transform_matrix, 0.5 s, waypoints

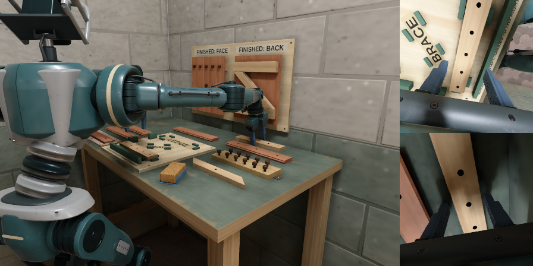R 498 -612 22, 16 -13 -98, 78 -59 20, 59. L 276 -134 115, 1 1 -100, -80 61 0, 61. Base. Camera -670 -587 361, 95 20 -26, 20 -98 -1
right matrix: 0.603 0.782 0.159 0.498 0.798 -0.590 -0.128 -0.612 -0.006 0.204 -0.979 0.022; gripper: 0.059
left matrix: -0.606 -0.795 0.006 0.276 -0.795 0.606 0.012 -0.134 -0.013 0.002 -1.000 0.115; gripper: 0.061
base: 0.000 0.000 0.000

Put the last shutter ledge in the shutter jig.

right matrix: 0.602 0.798 0.003 0.484 0.798 -0.602 -0.007 -0.601 -0.004 0.006 -1.000 0.015; gripper: 0.050
